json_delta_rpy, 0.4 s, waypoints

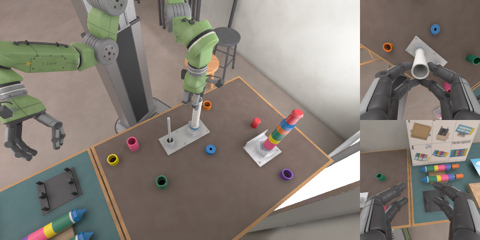R 236 -554 261, 60 -30 -74, -44 -90 0, 53, tips 18 -35 146, 18 35 146, -18 35 146, -18 -35 147. L 447 -121 205, 0 0 -100, 27 -96 0, 25, tips 19 21 146, 18 -21 146, -18 -7 143, -18 7 143. Camera 670 -509 747, -33 45 -83, 80 60 1

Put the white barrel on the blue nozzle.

{"right": {"position": {"x": 0.1, "y": 0.3, "z": 0.1}, "grip": 0.43, "thumb": {"thumb_x": 0.0, "thumb_y": -0.2, "thumb_z": 0.0}, "index": {"index_x": 0.0, "index_y": 1.6, "index_z": 0.4}, "middle": {"middle_x": 0.0, "middle_y": 1.6, "middle_z": 0.4}, "ring": {"ring_x": 0.0, "ring_y": -1.1, "ring_z": 0.3}}, "left": {"position": {"x": -0.5, "y": 0.0, "z": -2.2}, "rotation": {"roll": 0.1, "pitch": 0.3, "yaw": -0.2}, "grip": 0.25, "thumb": {"thumb_x": 0.0, "thumb_y": 4.1, "thumb_z": 0.1}, "index": {"index_x": 0.0, "index_y": -4.3, "index_z": 0.2}, "middle": {"middle_x": 0.0, "middle_y": -4.6, "middle_z": 0.0}, "ring": {"ring_x": 0.0, "ring_y": 4.6, "ring_z": 0.0}}}
